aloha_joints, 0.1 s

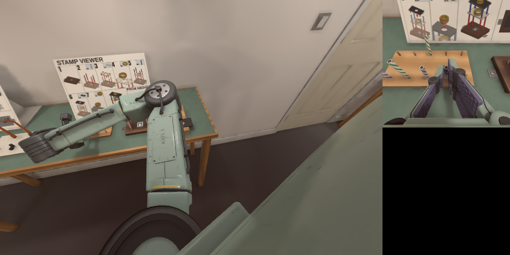R joints 33 101 -98 115 44 -93 -73, 818 105 57, 75 -30 -58, -37 -93 0, 7. Torso joints 586. Base. Camera 222 -45 514, 56 -38 -74, -56 -83 0
[0.576, 1.765, -1.707, 2.013, 0.775, -1.629, -1.276, 0.06, 0.586, 0.000, 0.000, 0.000]

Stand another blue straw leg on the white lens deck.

[0.579, 1.772, -1.695, 2.013, 0.785, -1.632, -1.283, 0.00, 0.586, 0.000, 0.000, 0.000]
